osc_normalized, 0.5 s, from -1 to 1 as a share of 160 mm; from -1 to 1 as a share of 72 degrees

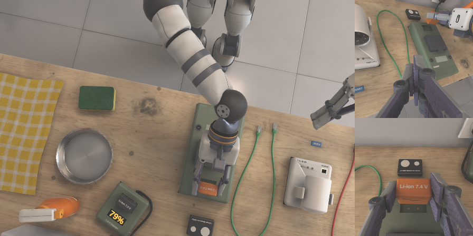R 658 50 108, 77 0 -64, 0 -100 0, 46. L 455 265 177, 59 -54 -60, -32 -84 44, 0. Camera 632 -33 990, -14 -3 -99, -21 98 0

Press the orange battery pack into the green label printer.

[-0.040, 0.001, -0.141, 0.000, 0.000, 0.007, 0.39, 0.000, 0.000, 0.000, 0.000, 0.000, 0.000, 1.00]
